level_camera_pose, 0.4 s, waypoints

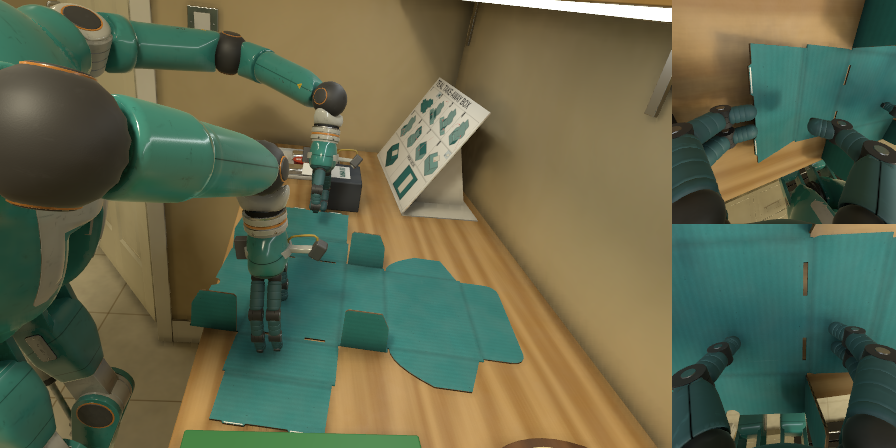R -40 447 544, 15 99 -2, -6 -1 -100, 100, tips 0 -58 145, 12 57 147, -12 61 145. L 7 423 858, -2 93 -37, -6 -37 -93, 50, tips 0 32 129, 12 -34 132, -12 -35 132. Base. Camera 466, 5 46 89, 99 -11 0
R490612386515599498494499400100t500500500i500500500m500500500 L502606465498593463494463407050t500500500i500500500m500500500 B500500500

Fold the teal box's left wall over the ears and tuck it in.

R490614386514599500494501400098t500501501i500499500m500496502 L502601459498593462494462408031i500508498m500508498 B500501500
